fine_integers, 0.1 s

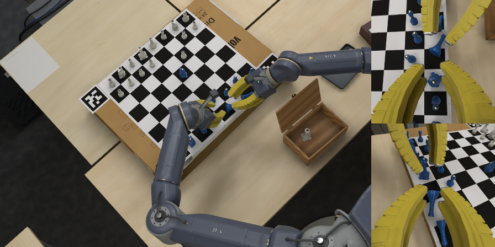R 656 95 899, 24 78 -57, 95 -30 0, 23. L 660 173 901, 14 -54 -83, -97 -24 0, 28. Camera -48 486 2653, 38 -11 -92, -54 -83 -13
65612,9545,89934,-19239,-14124,-9998,2325,65965,17329,90071,21247,-16670,6546,2812

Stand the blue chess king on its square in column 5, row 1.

65747,9723,89534,-19238,-14124,-9996,2194,65947,17337,90079,21256,-16669,6542,2689
